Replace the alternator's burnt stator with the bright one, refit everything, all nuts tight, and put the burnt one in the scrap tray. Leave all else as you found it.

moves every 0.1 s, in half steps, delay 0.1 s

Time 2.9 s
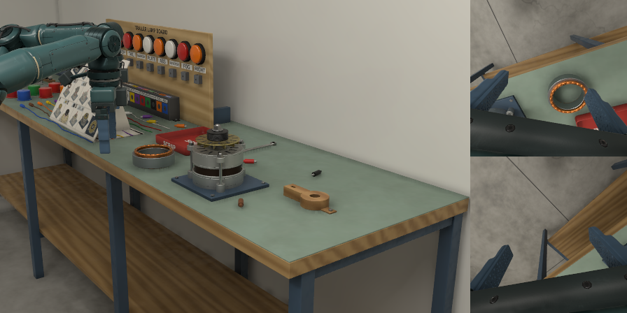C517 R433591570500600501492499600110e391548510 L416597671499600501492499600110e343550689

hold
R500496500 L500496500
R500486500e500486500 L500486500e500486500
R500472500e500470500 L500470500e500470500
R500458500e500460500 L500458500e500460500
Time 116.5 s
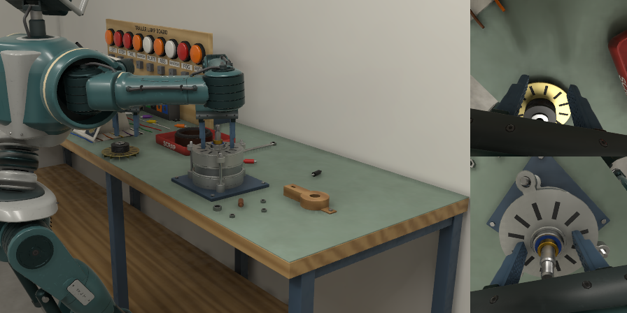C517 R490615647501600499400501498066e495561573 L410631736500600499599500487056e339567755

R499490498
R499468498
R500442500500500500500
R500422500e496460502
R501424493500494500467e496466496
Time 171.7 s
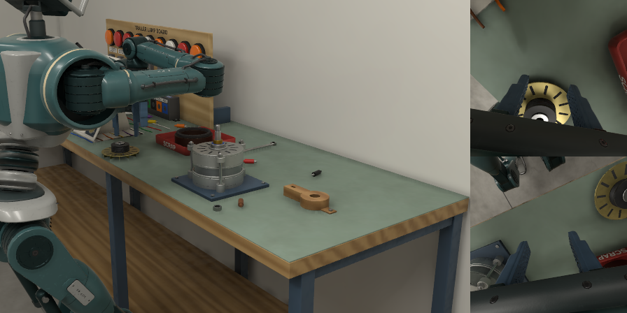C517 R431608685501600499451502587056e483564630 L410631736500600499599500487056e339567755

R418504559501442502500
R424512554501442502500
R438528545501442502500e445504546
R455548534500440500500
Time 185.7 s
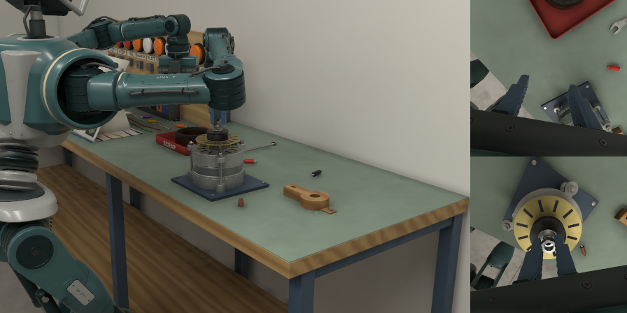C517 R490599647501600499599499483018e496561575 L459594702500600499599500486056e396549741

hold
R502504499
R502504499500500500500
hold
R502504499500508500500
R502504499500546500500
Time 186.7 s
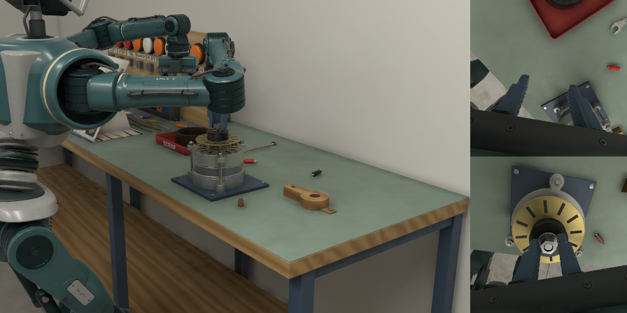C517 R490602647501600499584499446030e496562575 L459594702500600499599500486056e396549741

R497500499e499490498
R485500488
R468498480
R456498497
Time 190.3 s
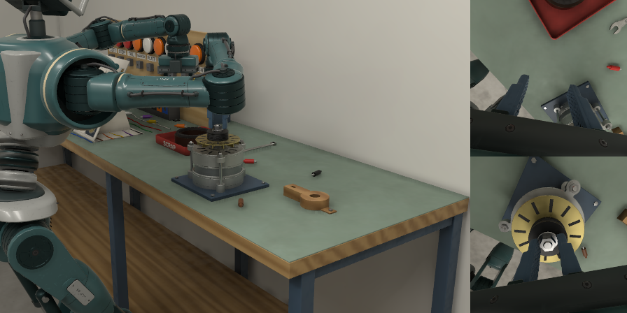C517 R490601647501600499599499484022e496562574 L459594702500600499599500486056e396549741

R500498500
R500490500
R500480500e499482498
R500478500e499482503
hold
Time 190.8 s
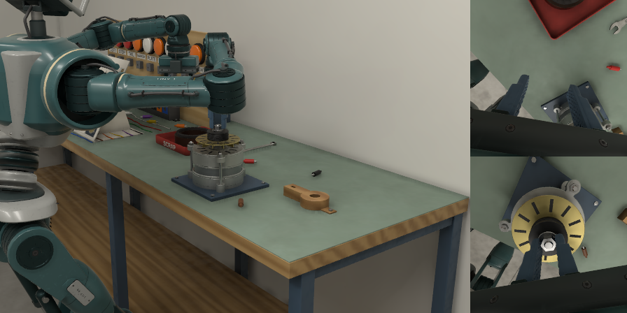C517 R490601646500600499599500484021e496561574 L459594703500600499599500486056e396549741

hold
hold
R494488496
R490490494501508497500
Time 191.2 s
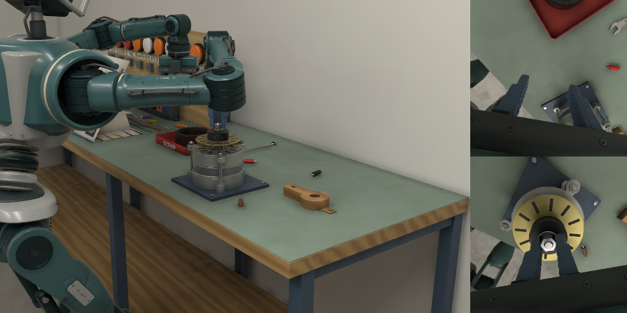C517 R490600646500600499599500483021e496561574 L459594702500600499599500486056e396549741

R492492493500546500500
R495490494500586500500
R495490494500604500500
R495490494500608500500
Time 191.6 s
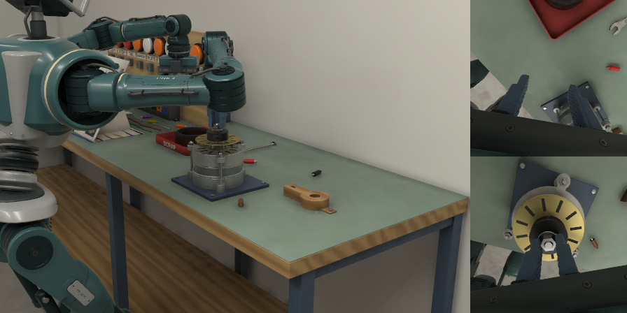C517 R490601646501600500588499452021e496561574 L459594703500600499599500486056e396549741

R495490494498608501500e499486498
R495490494498610501500
R495490494498610501500
R495490494498610501500
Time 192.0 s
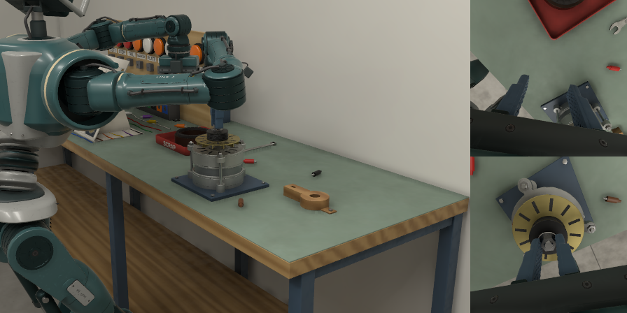C517 R490601646501600500526500403021e495560573 L459594703500600499599500486056e396549741

R495490494500610500500
R495490494500608500500e498484496
R495490494498610501500
R495490494498610501500
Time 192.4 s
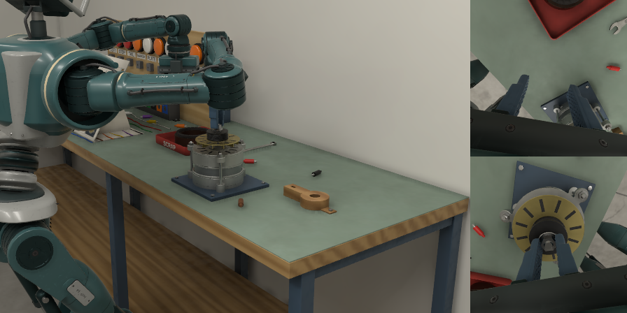C517 R490601646501600500447501415021e495559573 L459594703500600499599500486056e396549741

R495490494498608501500
R495490494498610501500
R495490494498610501500e499488498
R495490494500608500500e498486496
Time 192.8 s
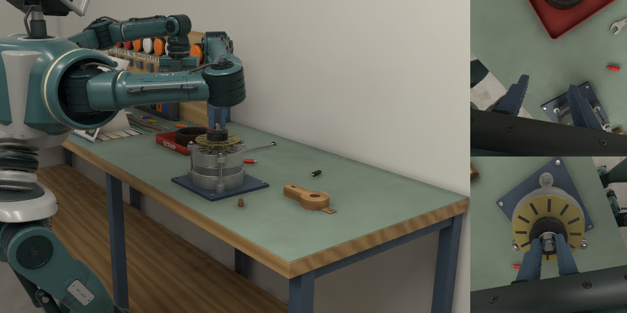C517 R490601646501600500402501480021e495558573 L459594703500600499599500486056e396549741

R495490494500608500500e498488496
R495490494498610501500e499492498
R495490494498610501500e499490498
R495490494498610501500e499490503
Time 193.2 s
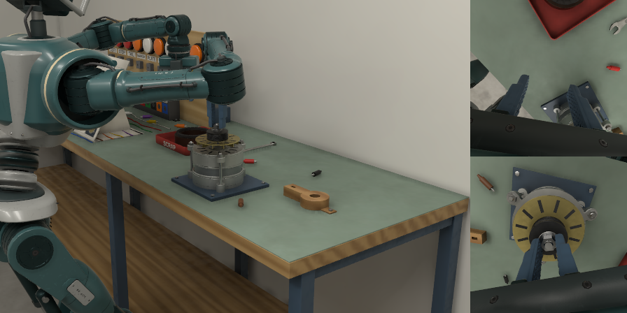C517 R490601646501600500418501558021e495556572 L459594703500600499599500486056e396549741

R495490494498610501500e499490503
R495490494498608501500e498486501
R495490494498608501500
R495490494498610501500
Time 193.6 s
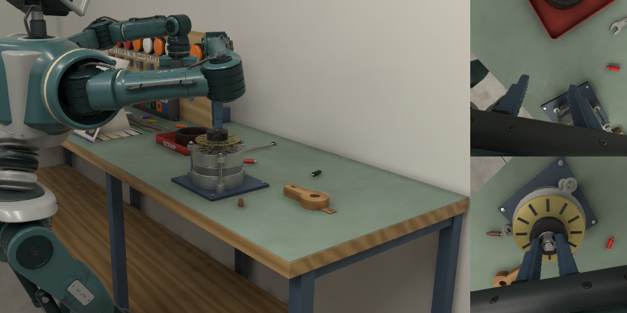C517 R490601646501600500486500599021e495555572 L459594703500600499599500486056e396549741

R495490494498610501500
R495488494498610501500
R495488494500608500500e497486499
R495488494500602500500e497486499
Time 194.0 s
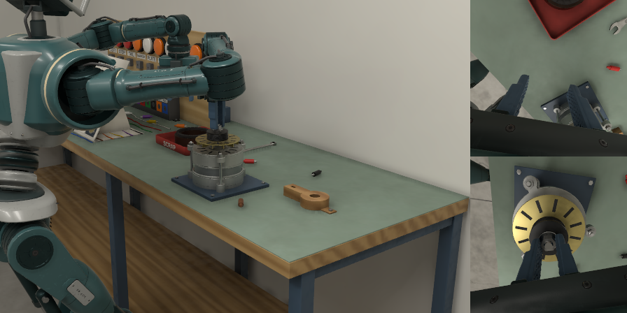C517 R490601646501600500563500578021e495554572 L459594703500600499599500486056e396549741

R501488497498564501500e499488503
R505488502
R505494502
R503500501499502498510
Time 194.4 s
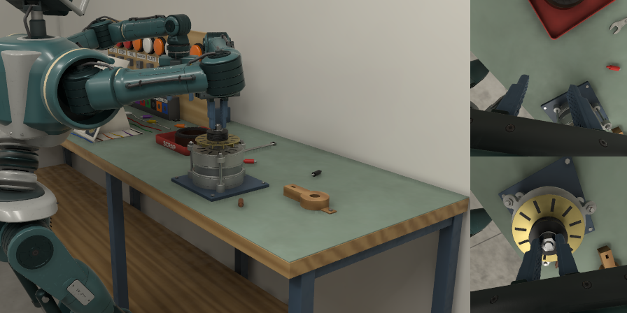C517 R490601646500600499592500540021e495553573 L459594702500600499599500486056e396549741

R502500499
hold
R500504500500500500500
R500504500500492500500
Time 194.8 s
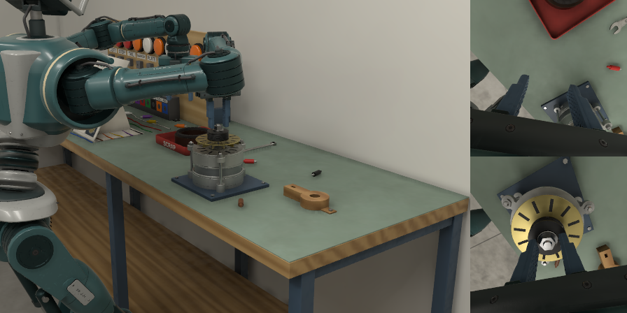C517 R491601647501600499592499539031e495553573 L459594702500600499599500486056e396549741

R499502498500454500500
R499502498500412500500
R500502500498394501500
R500500500498390501500e500500500
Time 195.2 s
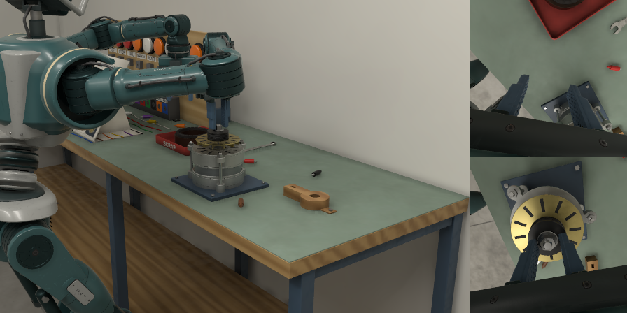C517 R490601647501600500574499568031e495554573 L459594702500600499599500486056e396549741

R500500500498390501500
R500500500500388500500
R500500500500388500500
R500500500498390501500
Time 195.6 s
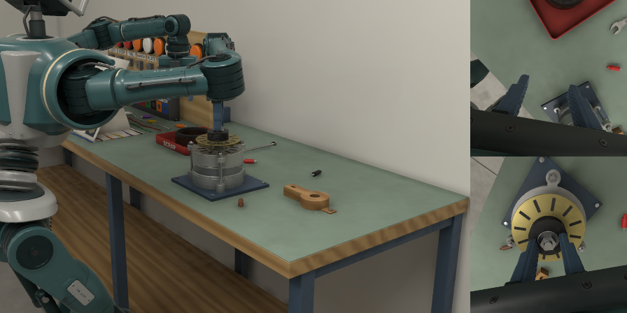C517 R490602647501600499499501600031e495555573 L459594702500600499599500486056e396549741

R500500500498390501500e501504502
R500500500498390501500
R500498500500390500500
R500500500500390500500e500502500
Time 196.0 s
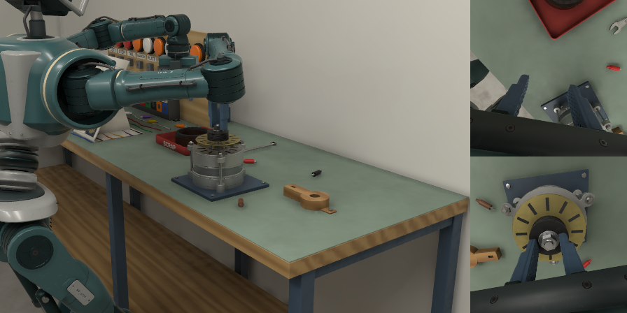C517 R490602647501600499425501567031e495557573 L459594702500600499599500486056e396549741

R500500500500390500500
R500500500498390501500
R500500500498390501500
R500500500500390500500e500502500
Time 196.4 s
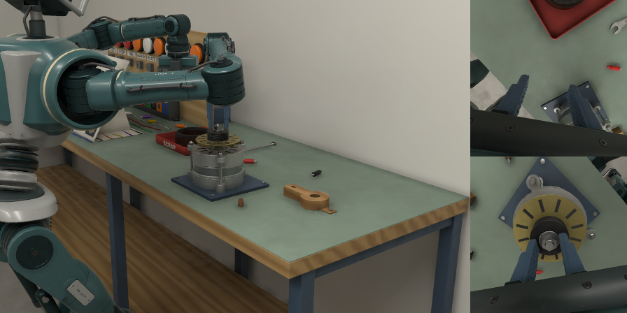C517 R490602647501600499401501489031e495558573 L459594702500600499599500486056e396549741

R500500500500388500500
R500500500500388500500
R500500500500390500500e500500500
R500500500500398500500
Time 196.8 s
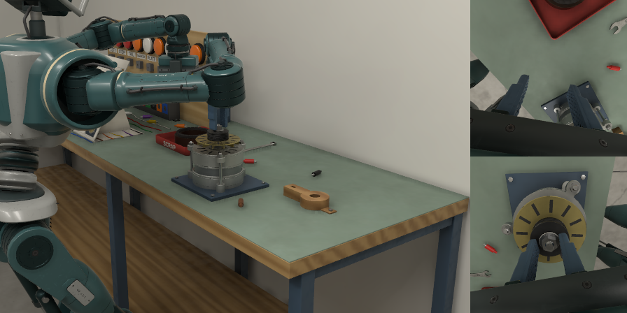C517 R491602647501600499441500419031e495559574 L459594702500600499599500486056e396549741

R500498500500436500500
R500500500500476500500
hold
R500500500499500498470
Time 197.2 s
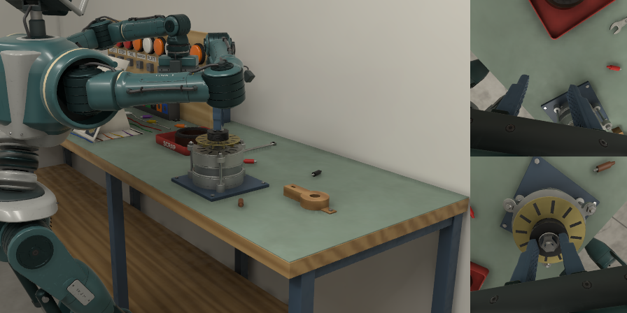C517 R491601647501600499487499401031e495559574 L459594702500600499599500486056e396549741

hold
hold
hold
R500498500
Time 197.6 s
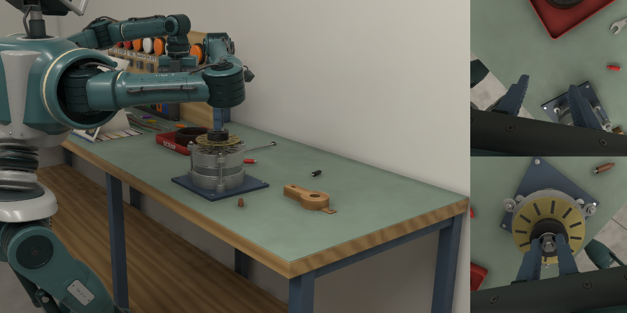C517 R490602646501600499487499401021e495559574 L459594702500600499599500486056e396549741

R500488500
R500478500
R498476501
hold
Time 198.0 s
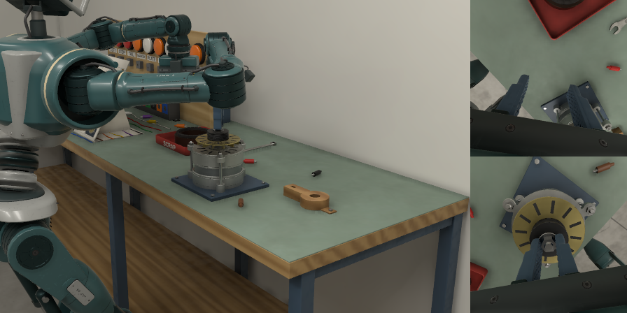C517 R491601646501600499487499401021e495559574 L459594703500600499599500486056e396549741

L497498499
hold
hold
R494488496
R489490492500508500500
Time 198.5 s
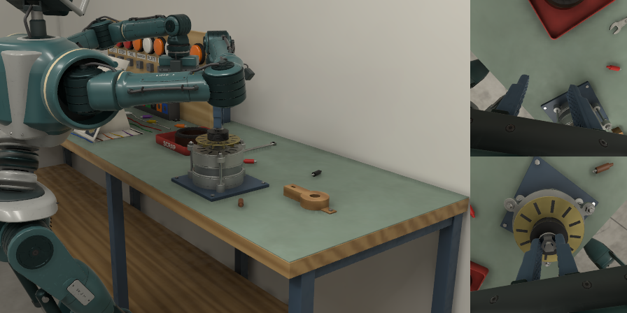C517 R491600647501600499487499401021e495558574 L459594702500600499599500486056e396549741

R489490492501546502500
R492490493501588502500
R492490493499608503500e498488501
R493490495499610503500e498484501
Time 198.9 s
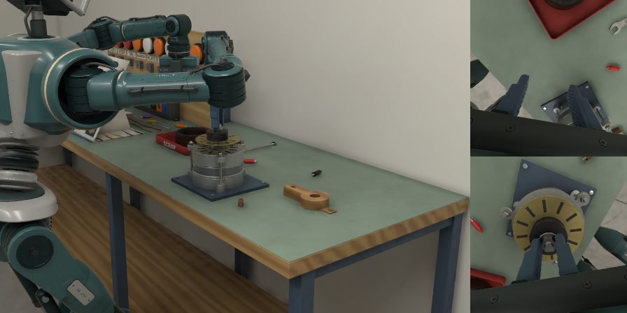C517 R490600646502600500455501411021e495559573 L459594703500600499599500486056e396549741

R493490495498610501500e499488498
R493490495498610501500e499488498
R493488495500612500500
R493488495500612500500
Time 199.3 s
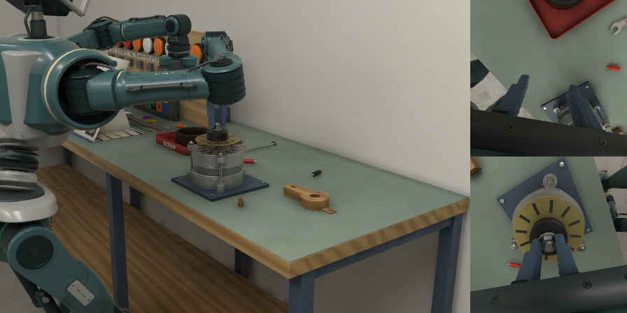C517 R490601646501600500404501473021e495556572 L459594703500600499599500486056e396549741

R496488496501610502500
R496488496499610503500
R496490496498612501500e498484501
R495492494499612498500
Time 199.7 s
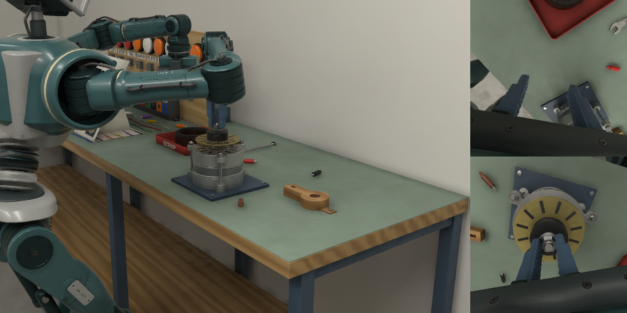C517 R489601646501600500416501554021e495556572 L459594703500600499599500486056e396549741

R495492494500612500500
R495492494498610501500
R494492492498612501500
R494492492498612501500e498488496
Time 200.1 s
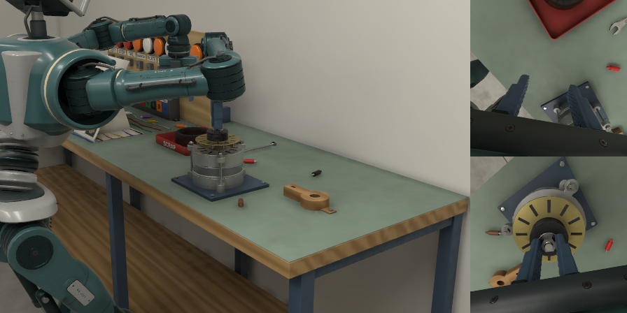C517 R489601646501600500483500599021e495555572 L459594703500600499599500486056e396549741

R495494491498610501500e497484499
R495494489498610501500e497486495
R495496489498612501500
R495498489498604501500 L496498497502500499500
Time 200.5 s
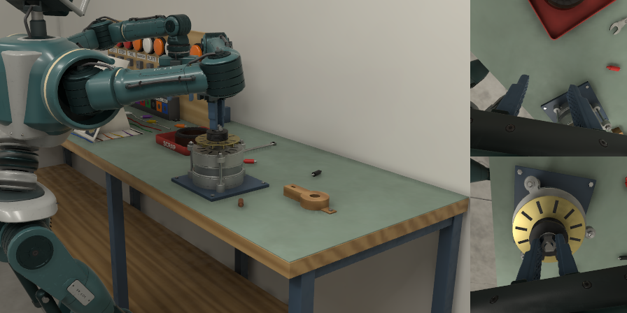C517 R489601647501600500561499579021e494553572 L459594703500600499599500486056e396549741

R499500494498566501500
R505500497496526502500 L499498498
R506500499
hold
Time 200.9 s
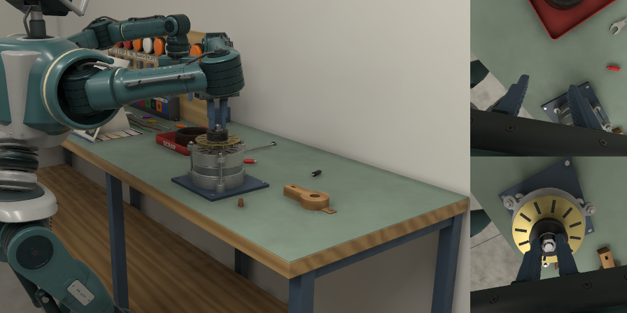C517 R490601647501600500592499540021e494552572 L459594702500600500599500486056e396549741

hold
R505500497499500498519
hold
hold
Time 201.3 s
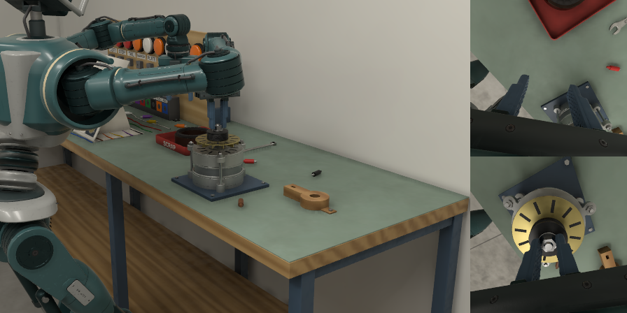C517 R490601647501600500592499540026e494552573 L459594702500600500599500486056e396549741

hold
R499500498
R499482498
R497458499500498500527
